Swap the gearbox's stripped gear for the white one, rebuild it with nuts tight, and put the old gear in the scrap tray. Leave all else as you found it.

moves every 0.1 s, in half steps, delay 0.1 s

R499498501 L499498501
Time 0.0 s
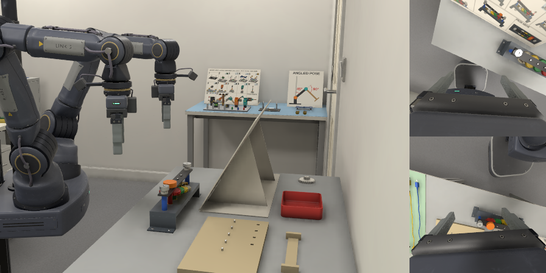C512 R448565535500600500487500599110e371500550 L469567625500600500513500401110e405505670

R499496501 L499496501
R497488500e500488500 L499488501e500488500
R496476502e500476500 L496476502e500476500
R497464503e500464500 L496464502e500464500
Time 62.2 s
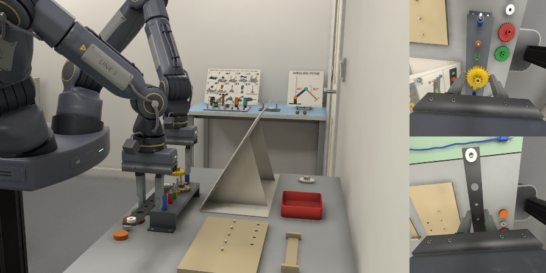C512 R471590499500600500403500522027e414481477 L479590569500600500403500522056e458470612

L445512532
L442538532
L442560532
L451576528
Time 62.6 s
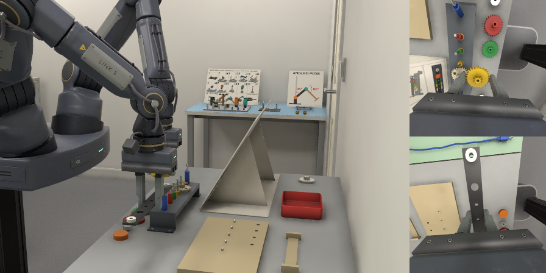C512 R471590499500600500403500522027e414481477 L467597576500600500403500522056e454468609

L460584524
L478580513
L492568506
L497544503
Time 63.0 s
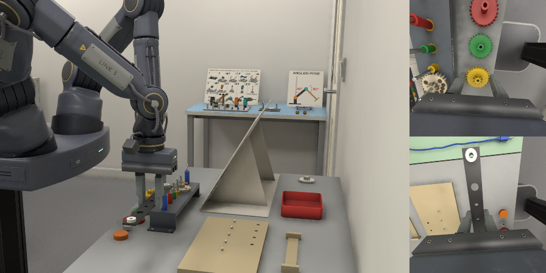C512 R471590499500600500403500522027e414481477 L461612579500600500403500522056e456476598

L499518501499500499511
L499504501
hold
hold
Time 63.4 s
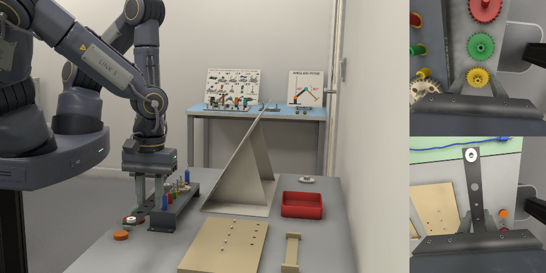C512 R471590499500600500403500522027e414481477 L461617579500600500403500522058e457481593

hold
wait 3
L499474501
L499450501
L499434501500500500500
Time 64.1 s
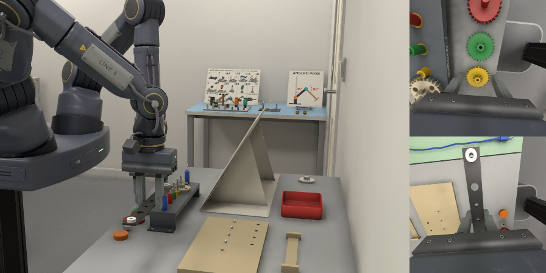C512 R471590499500600500403500522027e414481477 L461613579500600500403500522067e456477597

L501428501
L516426500e484454560
L533428499
L548442497
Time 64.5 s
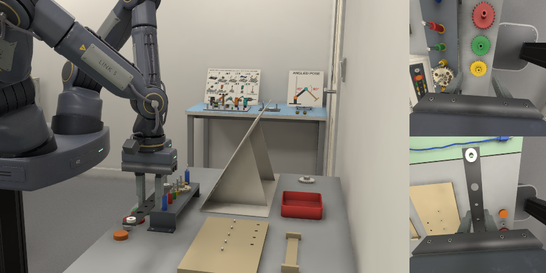C512 R471590499500600500403500522027e414481477 L464598578500600500403500522067e452467610

L556458497
L562482496
L559508496
L551534497
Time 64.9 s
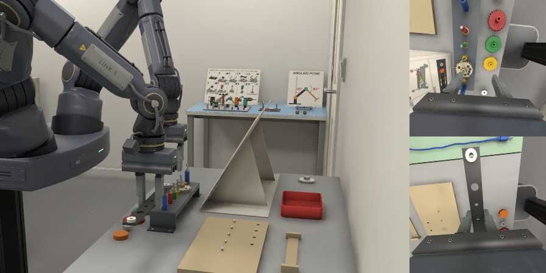C512 R471590499500600500403500522027e414481477 L476591577500600500403500522067e457468616

L540550498
L521554500
L507550501
L499532501
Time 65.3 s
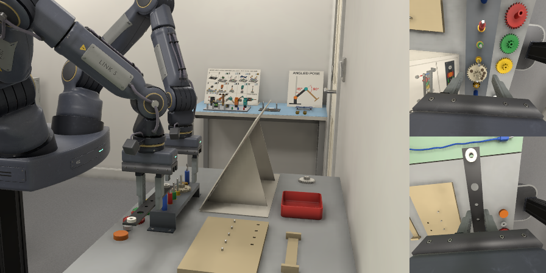C512 R471590499500600500403500522027e414481477 L484602577500600500403500522067e464477611

L499514501
L499502501
hold
L499498501500500500477
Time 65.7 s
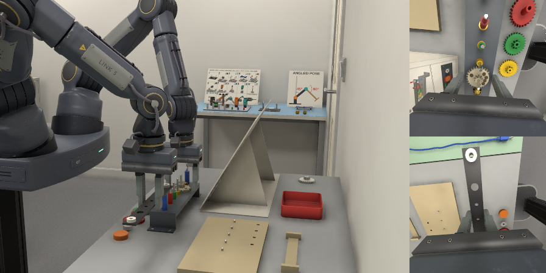C512 R471590499500600500403500522027e414481477 L484605577500600500403500522067e464478610

L499500501
hold
hold
hold
hold
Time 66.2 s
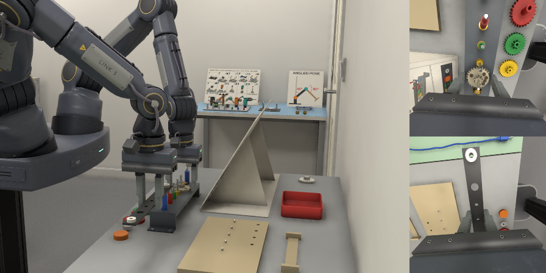C512 R471590499500600500403500522027e414481477 L484605577500600500403500522054e464478610

hold
hold
L497478503
L497454503
L499432501
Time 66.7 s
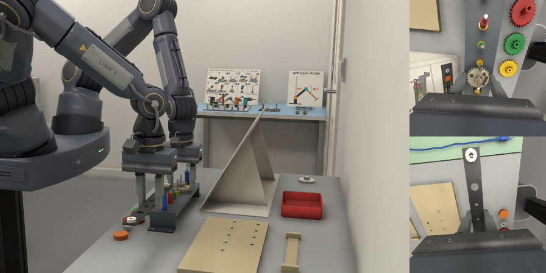C512 R471590499500600500403500522027e414481477 L484604577500600500403500522053e464477611

L496422504
L485442516
L472476529
L460512542
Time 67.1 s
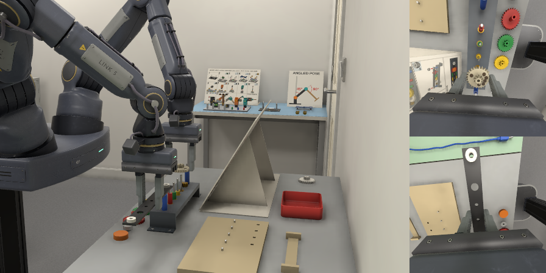C512 R471590499500600500403500522027e414481477 L482590578500600500403500523053e458468618

L452538551
L448556556
L445566556
L453570547
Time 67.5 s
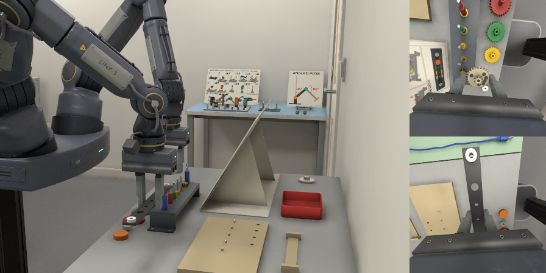C512 R471590499500600500403500522027e414481477 L473597588500600500403500522053e457468618

L467568535
L479566521
L492554506
L499534501
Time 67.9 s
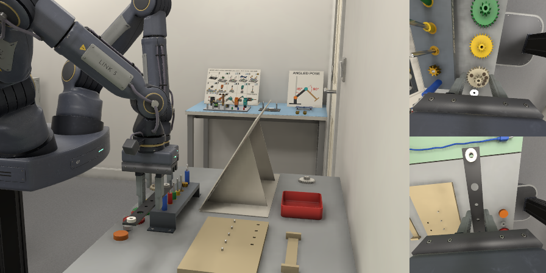C512 R471590499500600500403500522027e414481477 L465613595500600500403500523053e462478604

L500514503500500500514
hold
L499500501
hold
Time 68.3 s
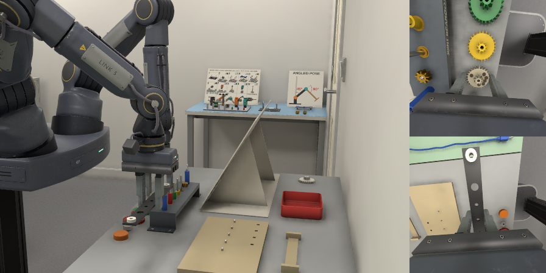C512 R471590499500600500403500522027e414481477 L466617595500600500403500522053e462480603

hold
hold
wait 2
L499482501
L499464501
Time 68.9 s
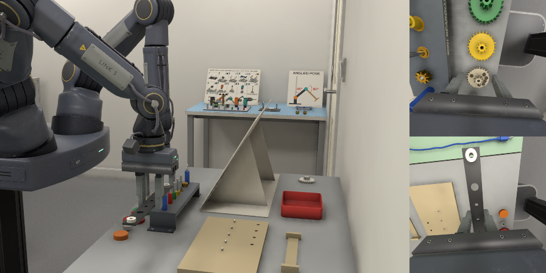C512 R471590499500600500403500522027e414481477 L466616595500600500403500522067e462480603

L499450501
L499444504
L507440514500498500500
L519440527500496500500
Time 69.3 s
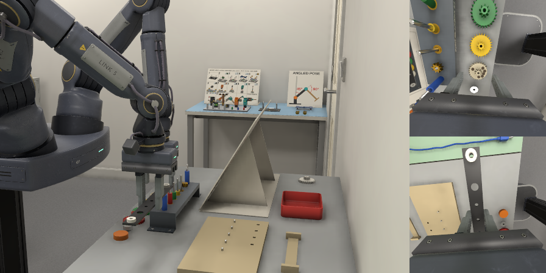C512 R471590499500600500403500522027e414481477 L466605596500600500403500522067e459472611

L536440550500494500500
L552438570500492500500
L560440580500492500500
L559442579500492500500
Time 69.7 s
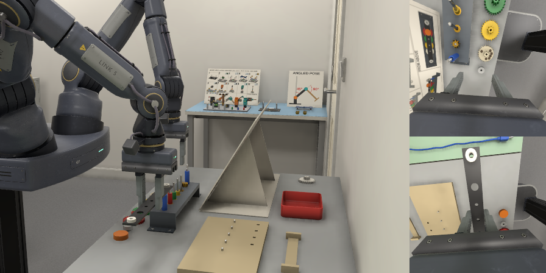C512 R471590499500600500403500522027e414481477 L477591609500600500401500517067e454462637

L554440577500490500500
L557438577500490500500
L557440577500492500500
L557442577500492500500
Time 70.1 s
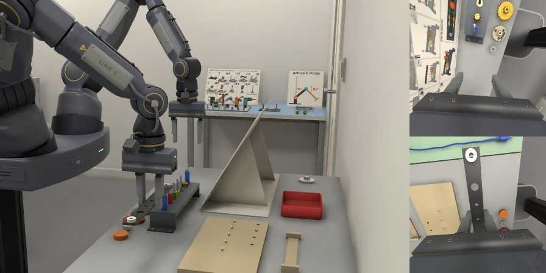C512 R471590499500600500403500522027e414481477 L489578626500600500401500510067e446459653

L557440577501490499500
L557440577501490499500
L559438579500490500500
L557442577500492500500
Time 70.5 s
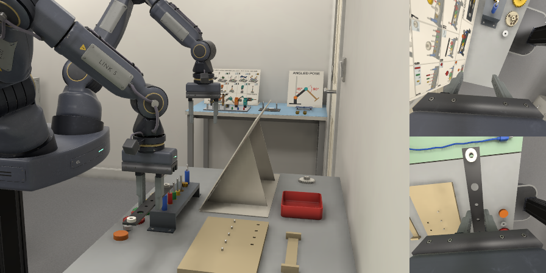C512 R471590499500600500403500522027e414481477 L502565642500600500400500503067e442458659

L559440579500492500500
L557440577500490500500
L556442576501490499500
L554442575501492499500
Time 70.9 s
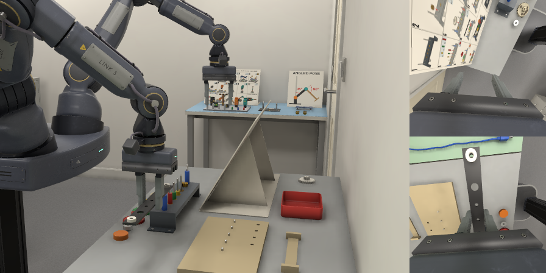C512 R471590499500600500403500522027e414481477 L513554657500600499400500497067e442460662

L542450558500494500500
L526458539500496500500
L509476516
L503490505501498499500
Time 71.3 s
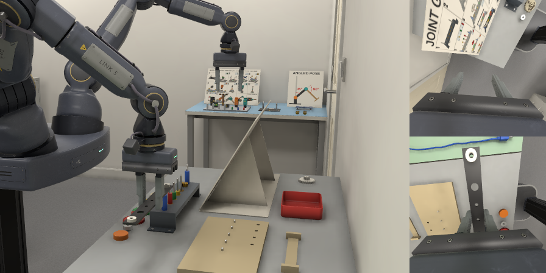C512 R471590499500600500403500522027e414481477 L521544668500600499400500494067e446463663

L499498501
hold
B501500499
B506504493
